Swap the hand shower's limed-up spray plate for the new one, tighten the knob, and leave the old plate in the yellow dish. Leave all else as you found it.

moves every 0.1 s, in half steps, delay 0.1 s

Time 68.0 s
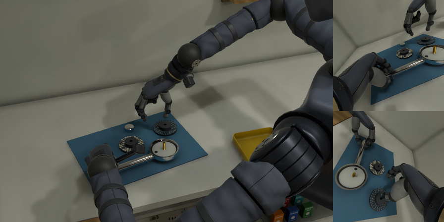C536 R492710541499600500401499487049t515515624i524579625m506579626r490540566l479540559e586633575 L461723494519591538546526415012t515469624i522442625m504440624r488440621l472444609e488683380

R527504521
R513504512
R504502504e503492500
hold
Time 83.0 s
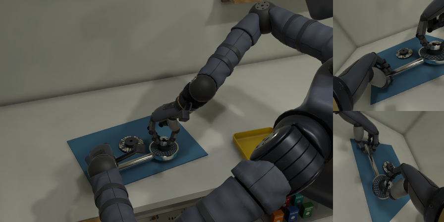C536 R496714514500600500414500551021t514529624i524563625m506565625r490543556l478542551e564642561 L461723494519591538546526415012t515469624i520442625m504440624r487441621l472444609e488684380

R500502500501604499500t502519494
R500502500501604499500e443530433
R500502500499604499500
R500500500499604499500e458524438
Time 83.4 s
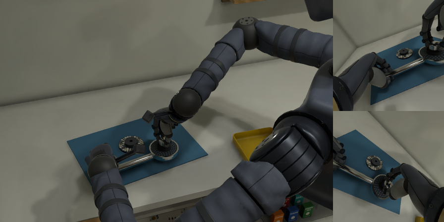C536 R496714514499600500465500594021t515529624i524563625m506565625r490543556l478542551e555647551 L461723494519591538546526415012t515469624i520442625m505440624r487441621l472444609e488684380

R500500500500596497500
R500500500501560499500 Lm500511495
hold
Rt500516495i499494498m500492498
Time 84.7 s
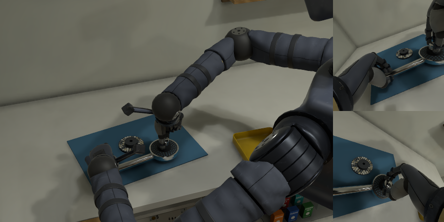C536 R496714514500600500498500600030t515524624i524568625m506570625r490543556l478542551e550650543 L461723494519591538545526415012t514469624i520442625m504440624r487440621l472444609e488683380

R501500501500392500500r500498507l501498506
R500498500500392500500r500499504
R500498500500390500500t500499500r500500504l501499504e565470568
R501500501499390499500r500500502
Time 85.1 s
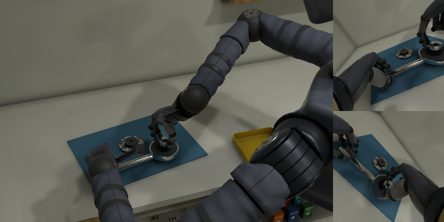C536 R496714514500600501420500559035t515522624i524572625m506572625r490541563l479539558e563640560 L461723494519591538545526415012t514469624i520442625m504440624r487440621l472444609e488684380

R501500501497392500500r500500502e568472552
R501502501497396500500r500500502l500500501
R499498501497400500500r500499501e537452521
R497496503499420501500r500499501e513438502
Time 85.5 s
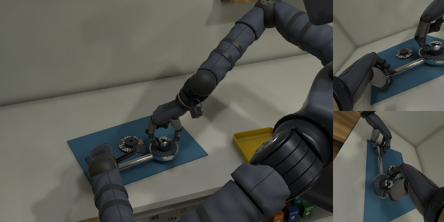C536 R497714514501600501401502485036t515522624i524572625m506572625r490541566l479539559e574633568 L461723494519591538545526415012t514469624i520442625m504440624r487440621l472444609e488684380

R497498503499442501500
R499500501497452500500
R496498504499456501500e500502500
R494498502501454501500e512548516
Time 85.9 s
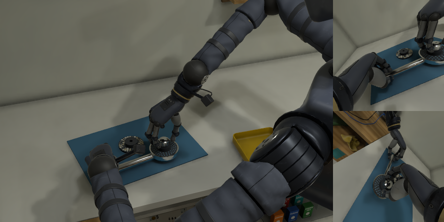C536 R496714514500600500414500449036t515521624i524572625m506572625r490540566l479539560e574626567 L461723494519591538545526415012t514469624i520442625m504440624r487440621l472444609e488684380

R499502501500448500500e518592524
R500502503499440499500e517608517
R500500503500438500500e504600502
R500500500500426500500e485586484
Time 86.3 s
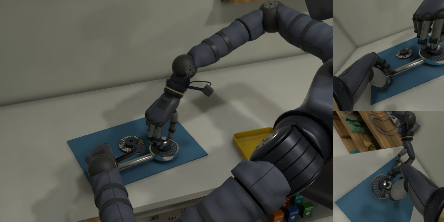C536 R496714514500600500442500419036t515521624i524572625m506572625r490540566l479539560e576646570 L461723494519591538545526415012t514469624i520442625m504440624r487440621l472444609e488683380

R500502500500408500500
R499500501500394500500
R497500500500390500500
R497500500500390500500e417496421
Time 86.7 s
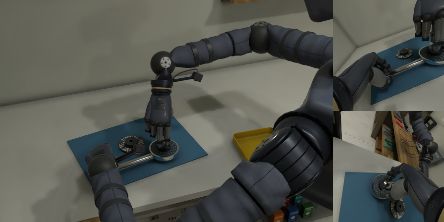C536 R496714515500600500511500401036t515521624i524572625m506572625r490540566l479539560e564656559 L461723494519591538545526415012t514469624i520442625m504440624r487440621l472444609e488684380

R497500500501390499500e416480411
R496498501503414500500
R497498500503458500500
hold
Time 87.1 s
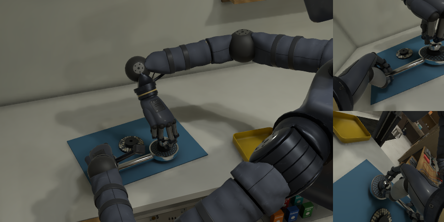C536 R496713514500600499564499423036t515521624i524572625m506572625r490540566l479539560e552654546 L461723494519590538545526415012t514469624i520442625m504440624r487440621l472444609e488684380

hold
R499502501501500499500
hold
hold
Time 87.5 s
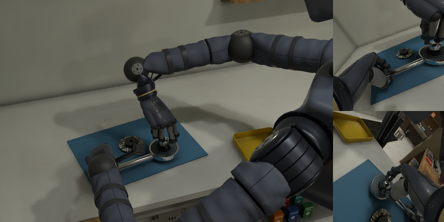C536 R496714514500600500565500424036t515521624i524572625m506572625r490540566l479539560e552654545 L461723494519591538545526415012t514469624i520442625m504440624r487440621l472444609e488684380

Rt500507500i500492500m501495500
Rt500510500i500490500
R499500501500502500500t500504500i499495500m500495500
Rt500497500i499499500m500495500
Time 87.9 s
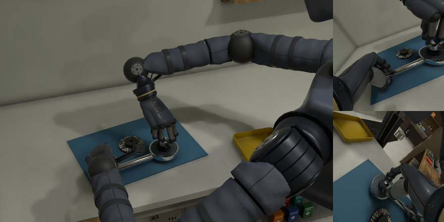C536 R496714514500600500564500423025t515526624i524566626m507567626r490540566l479539560e552653546 L461723494519591538545526415012t514469624i520442625m504440624r487440621l472444609e488684380

R499500501500504500500t500504499i499497499m500498499
Rt501514497i499492498m500495498r500500498l500501498
R499500501500506500500t501516496i499492498m499494497r500500497l501500497
R500500500500516500500i499492498m499493497l501500497
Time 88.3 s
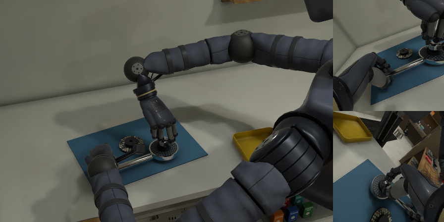C536 R496714515500600500562500421023t515528624i524565625m506566625r490540564l479539558e552654546 L461723494519591538546526415012t514469624i520442625m504440624r487440621l472444609e488684380

R500500500500552500500i499491497m500492497r500500497l501500497e534500545
R500500500500590500500t501514496r500500497
R501500501500608500500t502515496i499491497m500492497l500500498e580498584
R501500499499610501500t503518495i498490498m499491497r500500497l500500498
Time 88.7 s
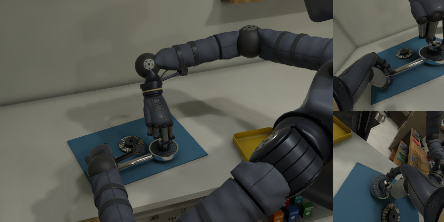C536 R496714515501600501511501401022t514528624i524564625m507565625r491540561l479539555e563654559 L461723494519591538546526415012t514469624i520442625m504440624r487440621l472444609e488684380

R500500500499608501500t504520494i498490497m499490496l500500498e575482564
R500500500499604501500r499501497l500501498e559456549
R500498500500588503500
R500500500500570503500l500501499
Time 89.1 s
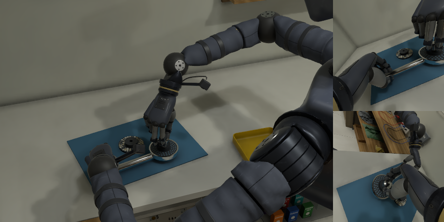C536 R496714514501600500447501415021t515528624i524563625m506565625r490540558l479540552e574649568 L461723494519591538546526415012t514469624i520442625m504440624r487440621l472444609e488684380

R499500499500560500500e508444506
R500498500500558500500r500501499l500501499
R500500500500558500500e504474502
R501500499500558500500e508524506
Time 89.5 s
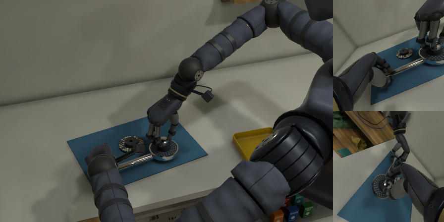C536 R496714514500600501415501447021t515528624i524564625m506565625r490541557l478541551e577637570 L461723494519591538545526415012t514469624i520442625m504440624r487440621l472444609e488683380

R500500500500558500500i498489497r500502499e511558506 Le500498500
R499500501500566500500e506574500
R499500501500584500500
R497500500501600501500
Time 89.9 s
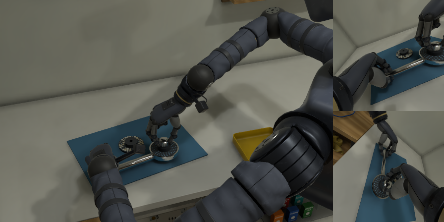C536 R496714514501600500400501500021t515528624i524564625m506565625r490543556l478541551e577650570 L461723494519591538545526415012t514469624i520442625m504440624r487440621l472444609e488684380

R497500500501608501500
R497500500500610500500e430528442
R497500500501612499500e422512433
R497500500501612499500
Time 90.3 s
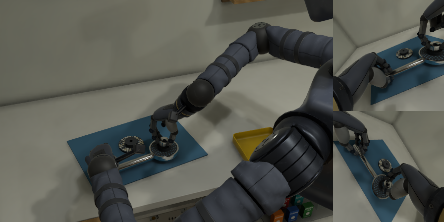C536 R496714514500600499423500564021t515528624i524564625m506565625r490543556l478541551e568656563 L461723494519591538545526415012t514469624i520442625m504440624r487440621l472444609e488684380

R499500499501612499500e431506425
R500500500500610497500e431470425 Lt501472489i501512495m501511495r501506498
R500500500502610496500e439460428
R500500500500598497500
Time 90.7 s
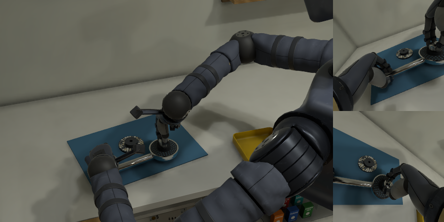C536 R496714514499600500504500600021t515528624i524563625m506565625r490543556l478541551e551653544 L461723494519591538546526415012t515469624i521442625m504440624r487441621l472444609e488684380

R500498500500558497500
Re491496487
R500500500
hold
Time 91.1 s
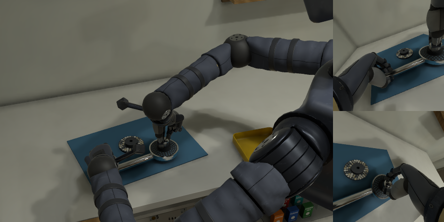C536 R496714514500600500529500596021t515528624i524563625m506565625r490543556l478541551e548653540 L461723494519591538546526415012t515469624i522442625m505440624r487441622l472444609e488684380

Rt502513496i499493497m500494498
R500498500500498500500t501503500i500498500m500499500
R500498500500494500500t500499500i500501500m500501500
R500500500500488500500t500498500i500502500m500502500
R499500499500470500500t500497500i500503500m500503500e506482513
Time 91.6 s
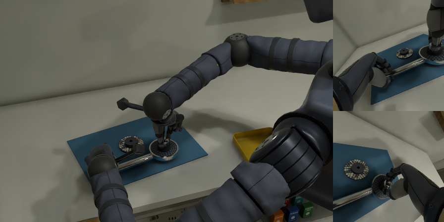C536 R496714514500600500526500597024t515527624i524565626m506567625r490543556l478541551e549653541 L461723494519591538546526415012t515469624i522442625m505440624r487441622l472444609e488684380

R499500499500434500500t500495500i500506500m500505500r500499501l500500501e515456532
R500500500500406500500i499506500m500506500r500498504l500500503e528448550
R504500502500394500500m500503500l500499503
R503500500500392500500r500499506l501498505
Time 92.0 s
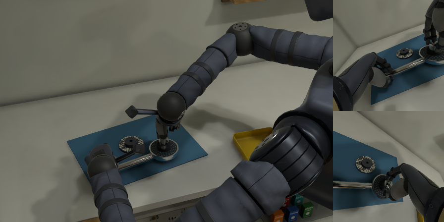C536 R495714514500600500474500597035t515522624i524572626m506573625r490541558l478541553e554644550 L461723494519591538546526415012t515469624i522442625m505440624r487441622l472444609e488683380

R503500500500392500500r500499505l500499503
R500500500499390499500r500499504l500500503
R500500500497390500500r500500502l500500502e571476562
R501500501499394501500r500500502
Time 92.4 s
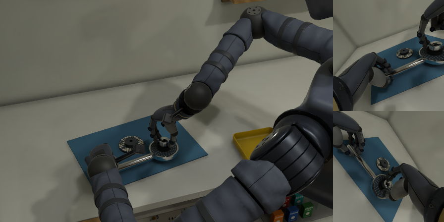C536 R496714514501600501417500556036t515521624i523573626m506573625r490540564l478540557e564640561 L461723494519591538546526415012t515469624i522442625m505440624r487441622l472444609e488683380

R501498501499400501500e554470537
R500498503497408500500l501500501 Lt502472489i499511496r501506497
R497498503497424500500
R497498503499442501500e498462494
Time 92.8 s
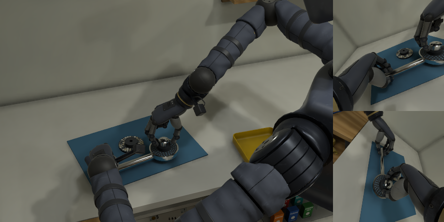C536 R497714514501600501403501478036t515521624i523573626m506573625r490540566l479540559e575632569 L461723494519591538546526415012t515469624i522442625m505440624r487441621l472444609e488684380

R497500503499450501500l500499501
R497500503500452500500e504510504
R497500503500450500500e515562516
R500500503499444499500e516592518
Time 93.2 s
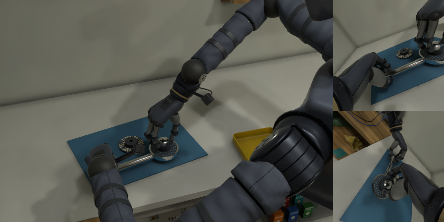C536 R496714514500600501415500447036t515521624i523573626m506573625r490540566l479539560e575630568 L461723494519591538546526415012t515469624i522442625m505440624r487441621l472444609e488683380

R500500503500440500500e508600506
R500500500499436501500e496594493
R499500501500422500500e475578474
R499502501500402500500
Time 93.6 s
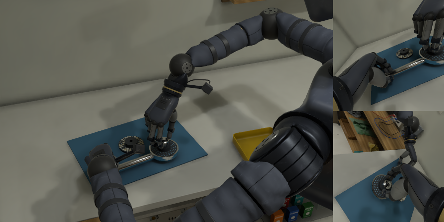C536 R496714514500600500451500413036t515521624i523573626m506573625r490540566l479539560e575653568 L461723494519591538546526415012t515469624i522442625m505440624r487441621l472444609e488684380

R499502501500392500500
R497500500500390500500e418502428
R497500500500390500500
R497500500503392500500e416476411
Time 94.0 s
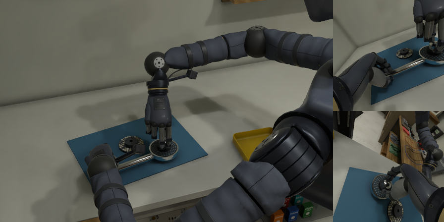C536 R496714515500600499527499404036t515521624i523573626m506573625r490540566l479539560e559656554 L461723494519591538546526415012t515469624i522442625m505440624r487441621l472444609e488684380

R499498499503426500500
R499496501503470500500
hold
hold
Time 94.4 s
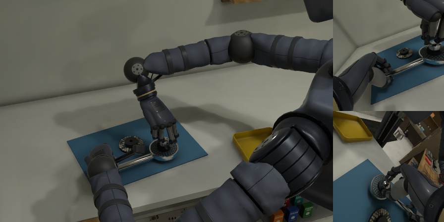C536 R496714514500600499565499424036t515521624i523573626m506573625r490540566l479539560e552654546 L461723494519591538546526415012t515469624i522442625m505440624r487441621l472444609e488684380

hold
hold
hold
R499502501
